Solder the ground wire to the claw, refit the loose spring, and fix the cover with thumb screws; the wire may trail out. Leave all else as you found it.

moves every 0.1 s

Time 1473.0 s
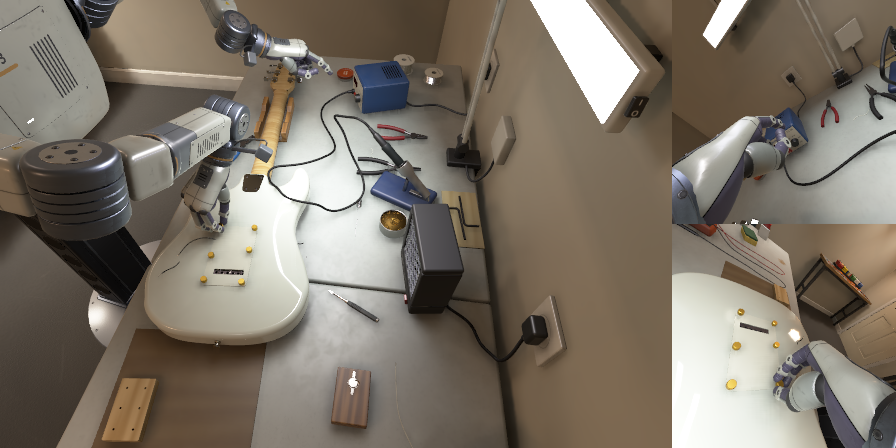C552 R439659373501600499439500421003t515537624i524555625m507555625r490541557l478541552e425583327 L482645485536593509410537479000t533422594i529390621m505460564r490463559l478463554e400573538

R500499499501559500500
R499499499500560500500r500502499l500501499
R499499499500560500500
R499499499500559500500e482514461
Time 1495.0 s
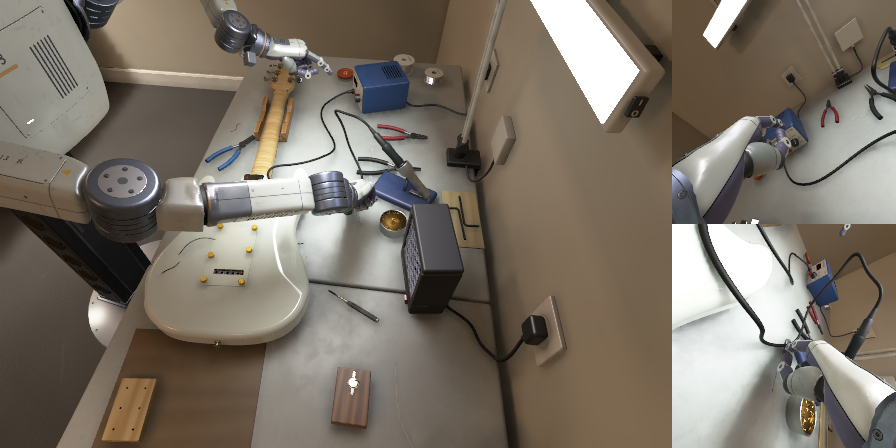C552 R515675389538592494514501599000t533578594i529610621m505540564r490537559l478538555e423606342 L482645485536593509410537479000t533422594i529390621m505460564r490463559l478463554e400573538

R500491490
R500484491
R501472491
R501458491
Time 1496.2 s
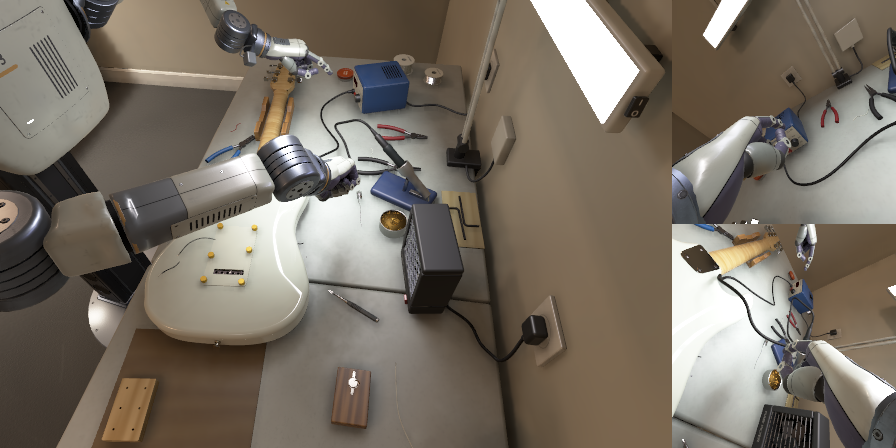C552 R501638367538592494515501599000t533578594i529610621m505540564r490537559l478538555e414581302 L482645485536593509410537479000t533422594i529390621m505460564r490463559l478463554e400572538

R460475461
R463477464
R469480469
R478486478
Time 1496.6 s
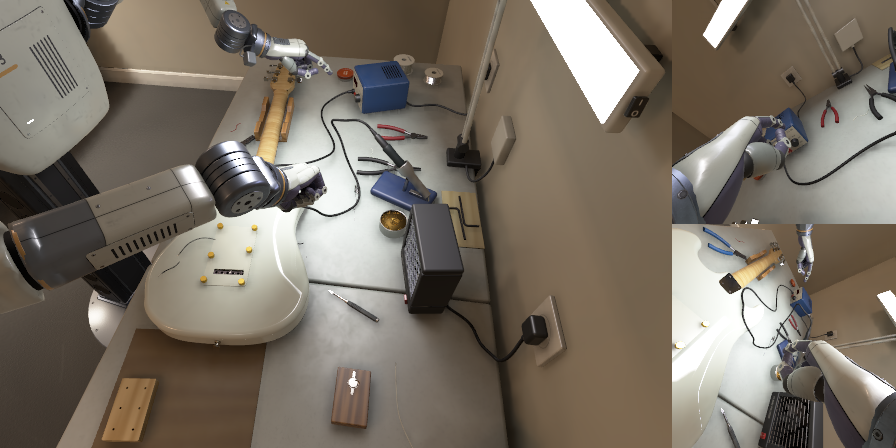C552 R487629353538592494515500599000t533578594i529610621m505540564r490537559l478538555e401575287 L482645485536593509410537479000t533422594i529390621m505460564r490463559l478463554e400572538

R488493488
hold
hold
hold
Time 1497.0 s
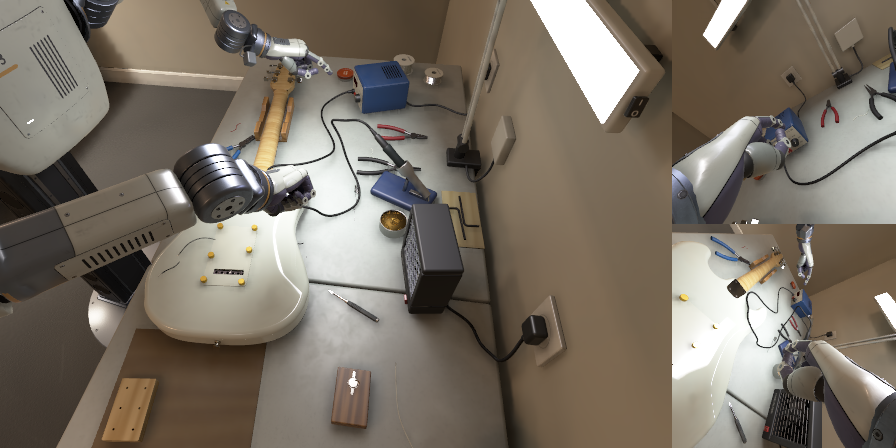C552 R483628351538592494514501599000t533578594i529610621m505540564r490537559l478538555e398574284 L482645485536593509410537479000t533422594i529390621m505460564r490463559l478463554e400573538

hold
hold
Rt500496505i499500500m500499502
Rt498478520i497499501m500498517r500496507l501498503
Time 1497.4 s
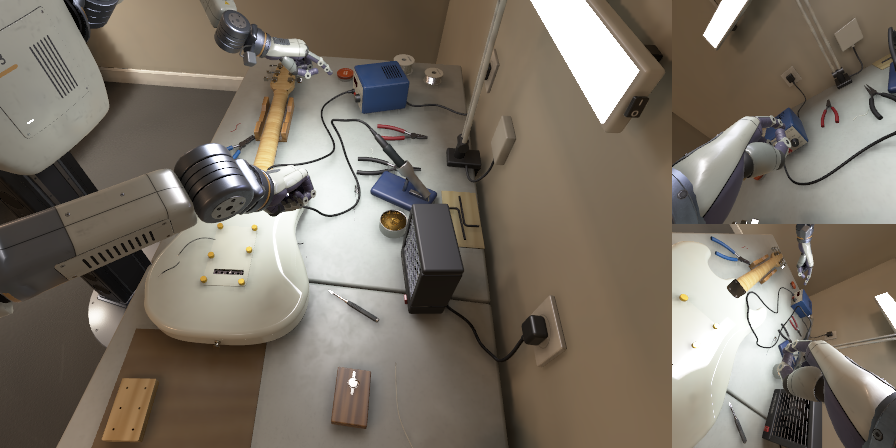C552 R483628350537593494514501599000t533577596i529610621m505540564r490537559l478538555e398574284 L482645485536593509410537479000t533422594i529390621m505460564r490463559l478463554e400573538

Rt491445531i494497502m500519548r499503537l502495520
Rt488429525i494496503m499549556r497534560l498514546
Rt485435508m499560539r498571550l493551548
Rt490460496i498498501m499542512r498565523l491567525
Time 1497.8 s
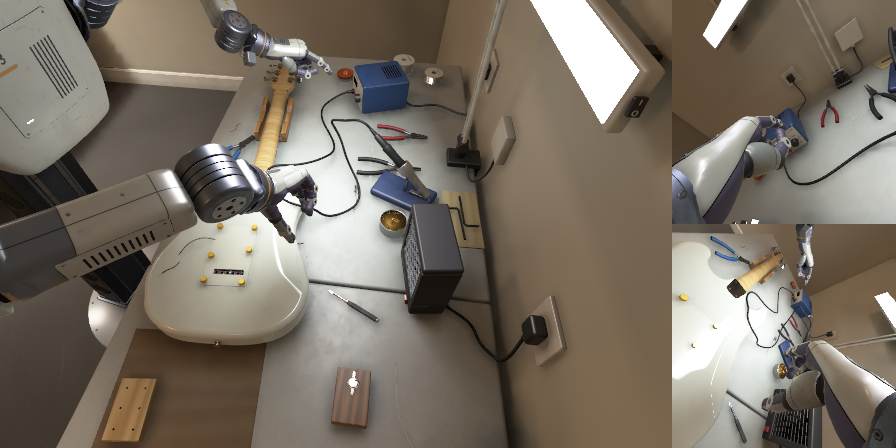C552 R483628350537593494514501599073t521506628i522607624m505582625r488569621l476552604e398574284 L482645485536593509410537479000t533422594i529390621m505460564r490463559l478463554e400573538

Rm499524500l496552499
Rt498493498r500511498l500519494
Rl501507496
Rm500502500
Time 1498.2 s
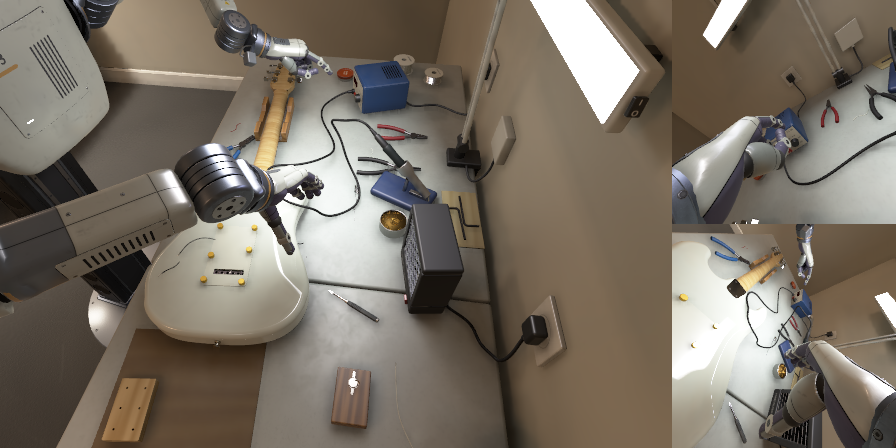C552 R483628351537593494514501599096t515488623i521606624m504606625r487606622l472601604e398574284 L482645485536593509410537479000t533422594i529390621m505460564r490463559l478463554e400573538

Rl500502499
hold
Lt500504505i499501501m500501502
Rl500501500 Lt498523521i496502502m500501520r500504507l501501503
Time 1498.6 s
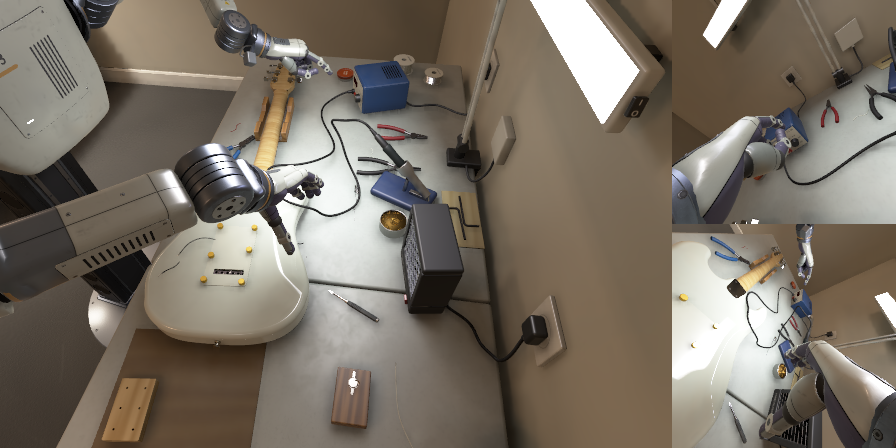C552 R483628351537593494514501599096t515488623i521606624m504606625r487606622l472604603e398574284 L482645485536593509410537479000t533423596i529390621m505460564r490463559l478463554e400573538

Lt492552531i494503503m499481549r499497537l501503522
Lt488571524i494504502m499451555r497466560l498485547
Lt485566507i496503501m499441537r498429550l493447548
Lt489541497m500458511r498435522l494436525
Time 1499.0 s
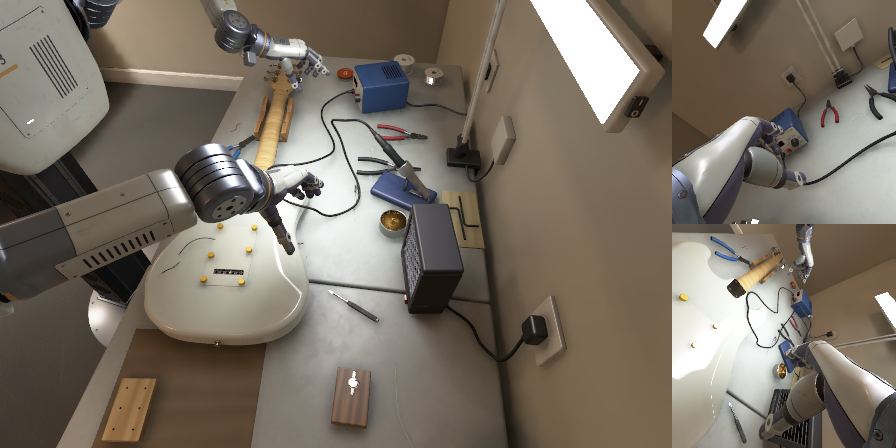C552 R483628351537593494514501599096t515488623i521606624m504606625r487606622l472603603e398574284 L482645485536593509410537479071t521493627i522396625m504418625r488431621l476446604e400573538

Lt494519496i499498499m500476500l496451499
Lr500488498l500482494
Ll500491496
hold
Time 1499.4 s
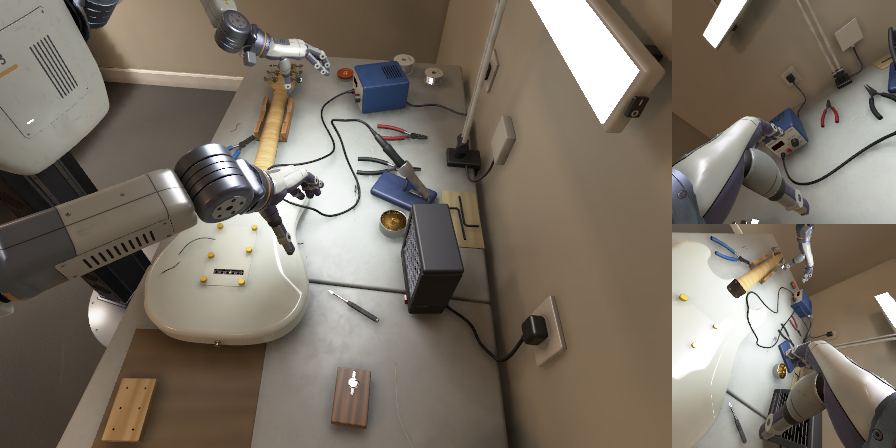C552 R483628351537593494514501599096t515488623i521606624m504606625r487606622l472603603e398574284 L482645485536593509410537479096t515512623i521398625m504394625r487393622l473401605e400573538

hold
hold
hold
hold
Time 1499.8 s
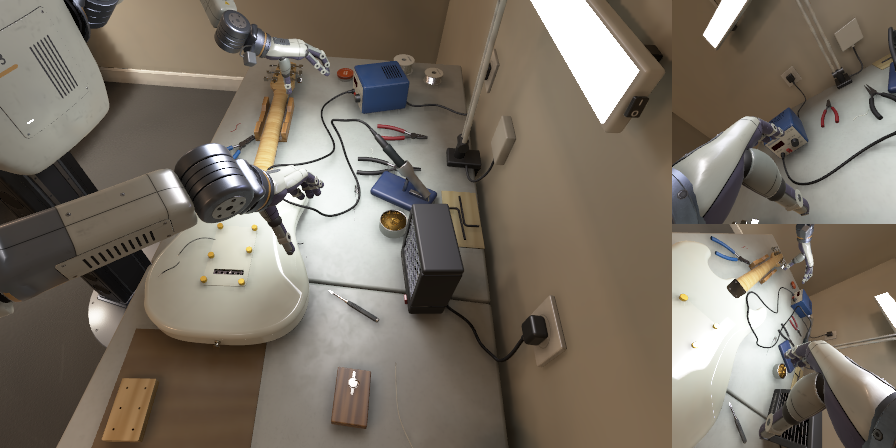C552 R483628351537593494514501599096t515488623i521606624m504606625r487606622l472603603e398574284 L482645485536593509410537479096t515512623i521398625m504394625r487393622l472397603e400573538

hold
hold
hold
hold
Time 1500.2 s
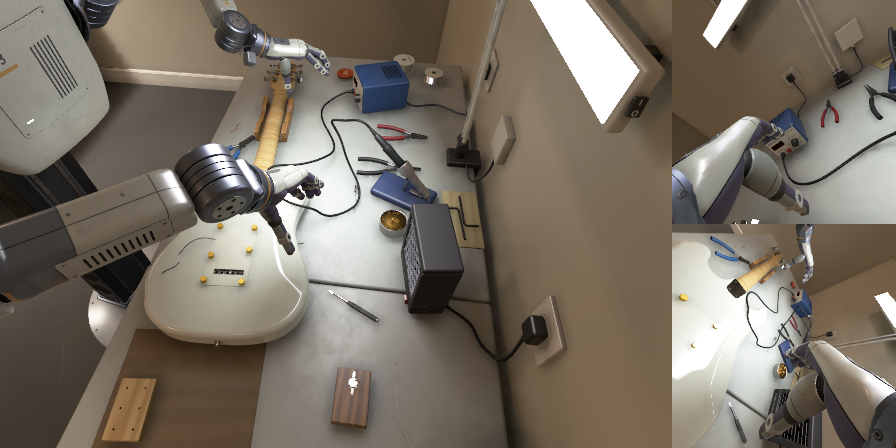C552 R483628351537593494514501599096t515488623i521606624m504606625r487606622l472603603e398574284 L482645485536593509410537479096t515512623i521398625m504394625r487393622l472397603e400573538

hold
hold
hold
hold
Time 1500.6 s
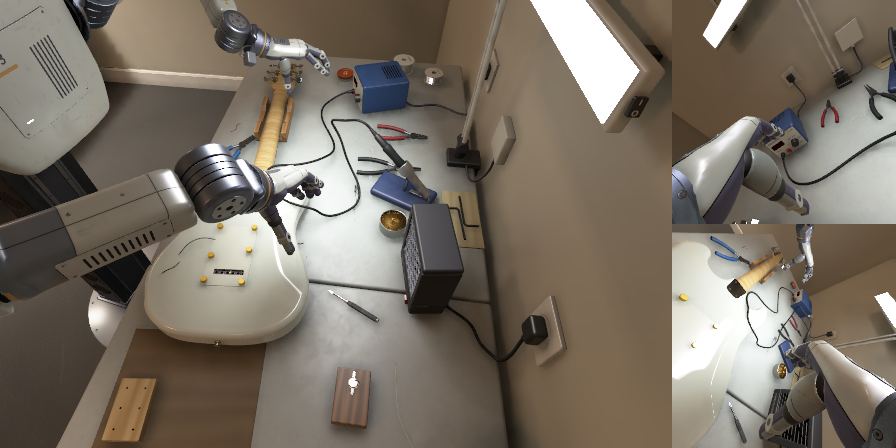C552 R483628351537593494514501599096t515488623i521606624m504606625r487606622l472603603e398574284 L482645485536593509410537479096t515512623i521398625m504394625r487393622l472397603e400573538

done
